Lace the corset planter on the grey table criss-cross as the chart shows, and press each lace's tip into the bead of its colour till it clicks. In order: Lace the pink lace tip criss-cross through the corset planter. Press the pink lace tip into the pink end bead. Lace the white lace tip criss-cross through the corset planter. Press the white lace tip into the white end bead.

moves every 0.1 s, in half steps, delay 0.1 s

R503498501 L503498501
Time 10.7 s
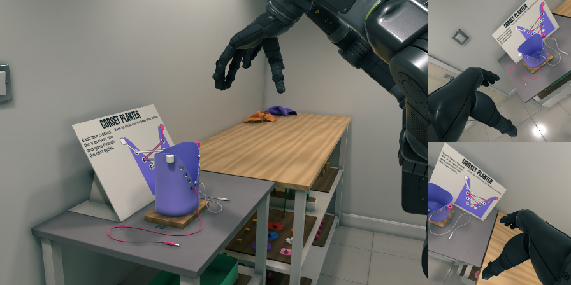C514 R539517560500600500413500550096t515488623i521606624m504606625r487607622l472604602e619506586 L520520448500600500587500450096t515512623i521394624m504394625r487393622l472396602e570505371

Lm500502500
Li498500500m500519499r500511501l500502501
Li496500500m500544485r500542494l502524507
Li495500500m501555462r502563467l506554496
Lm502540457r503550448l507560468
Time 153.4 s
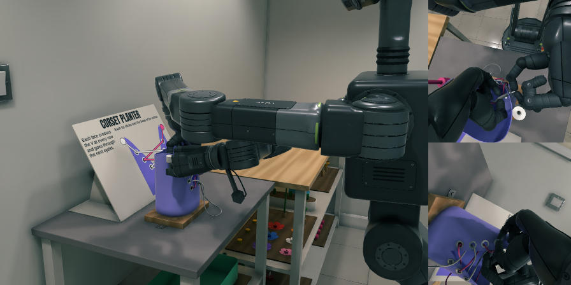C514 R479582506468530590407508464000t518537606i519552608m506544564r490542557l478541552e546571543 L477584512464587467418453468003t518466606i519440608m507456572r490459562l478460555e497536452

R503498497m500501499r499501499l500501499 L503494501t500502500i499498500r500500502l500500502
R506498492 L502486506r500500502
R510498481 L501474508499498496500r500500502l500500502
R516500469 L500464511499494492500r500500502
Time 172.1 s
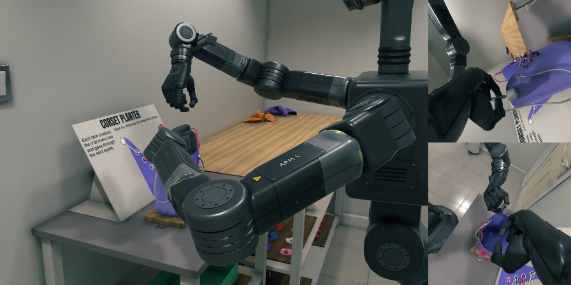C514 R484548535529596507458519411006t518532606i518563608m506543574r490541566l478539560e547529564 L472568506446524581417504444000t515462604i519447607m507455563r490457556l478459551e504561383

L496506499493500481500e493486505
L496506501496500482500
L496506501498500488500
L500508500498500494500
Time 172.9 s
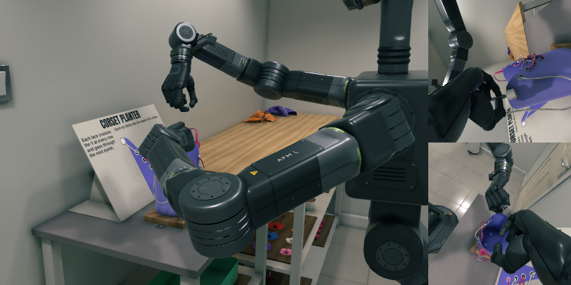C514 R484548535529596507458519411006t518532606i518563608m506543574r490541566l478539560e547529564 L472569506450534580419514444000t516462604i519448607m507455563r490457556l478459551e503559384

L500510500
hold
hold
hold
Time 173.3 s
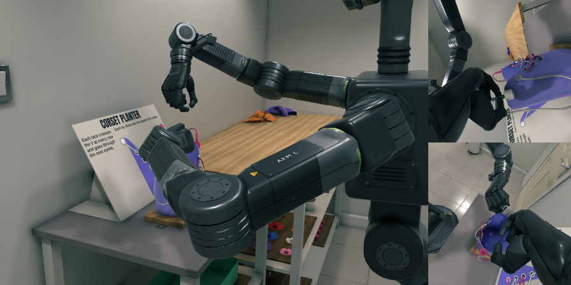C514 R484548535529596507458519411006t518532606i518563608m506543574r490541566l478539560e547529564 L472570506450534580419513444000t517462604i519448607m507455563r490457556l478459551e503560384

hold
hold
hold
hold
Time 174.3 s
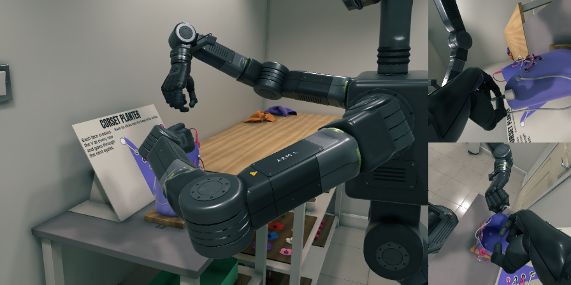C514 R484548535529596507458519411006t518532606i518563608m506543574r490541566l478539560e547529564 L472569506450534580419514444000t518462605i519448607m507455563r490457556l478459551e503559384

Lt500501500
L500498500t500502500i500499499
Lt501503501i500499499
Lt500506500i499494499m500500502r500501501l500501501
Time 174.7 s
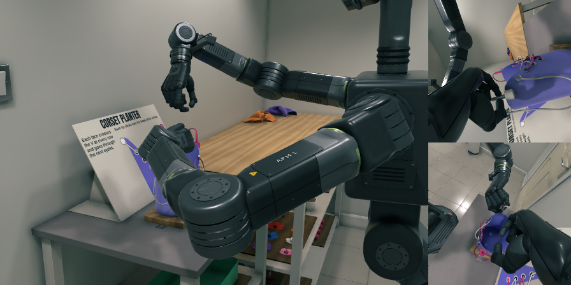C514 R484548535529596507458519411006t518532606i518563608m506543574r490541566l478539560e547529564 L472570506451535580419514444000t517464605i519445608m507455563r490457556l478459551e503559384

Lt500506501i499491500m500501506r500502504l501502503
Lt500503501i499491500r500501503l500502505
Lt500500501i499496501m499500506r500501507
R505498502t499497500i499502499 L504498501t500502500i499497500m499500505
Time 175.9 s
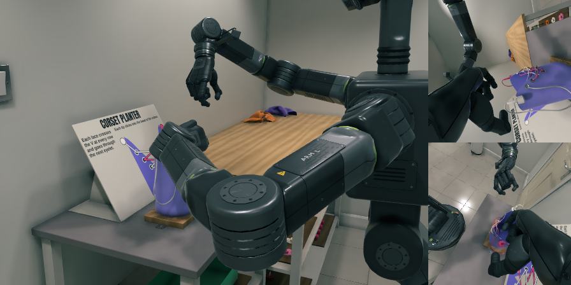C514 R503544541528596508458520411032t516515608i516579608m506543574r490541566l478539560e560528581 L481564488450534580419513443032t515486608i516421609m506456574r490460566l479461559e513554368

R539490514e530494525 L513482466
R524494508e515498514 L510490480
R512494504e508504506 L507494491
Re503502501
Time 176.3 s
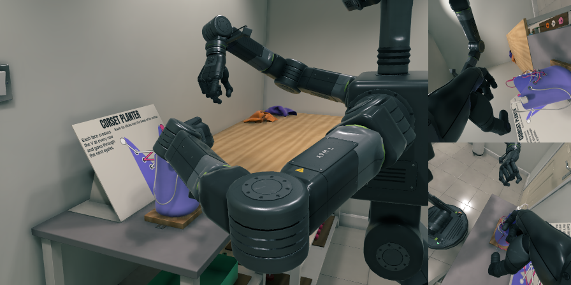C514 R510542544529596507458519411031t516515608i516579608m506543574r490541566l478539560e567527587 L483561481450534580419514444032t515486608i516421609m506456574r490460566l479461559e518551361

hold
hold
hold
hold
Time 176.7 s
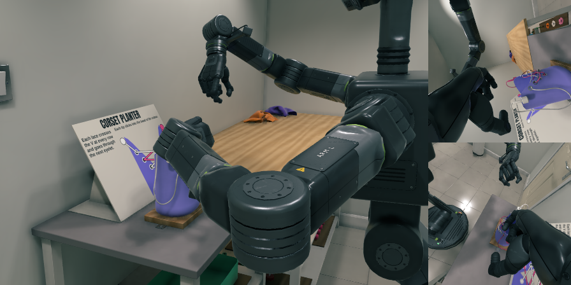C514 R510542544529596507458519411031t516515608i516579608m506543574r490541566l478539560e567528587 L483561481451534580419514444032t515486608i516421609m506456574r490460566l479461559e519550361

hold
hold
hold
hold
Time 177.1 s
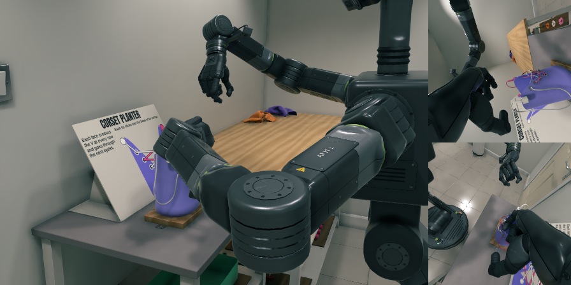C514 R510542544529596507458519411031t516515608i516579608m506543574r490541566l478539560e567527587 L483561481451534580419514444032t515486608i516421609m506456574r490460566l479461559e519550361

hold
hold
hold
hold
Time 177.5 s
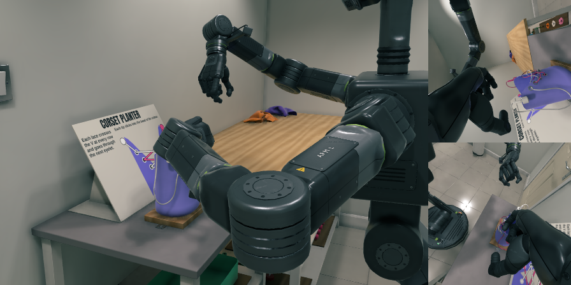C514 R510542544529596507458519411031t516515608i516579608m506543574r490541566l478539560e567527587 L483561481451534580419514444032t515486608i516421609m506456574r490460566l479461559e519550361

done
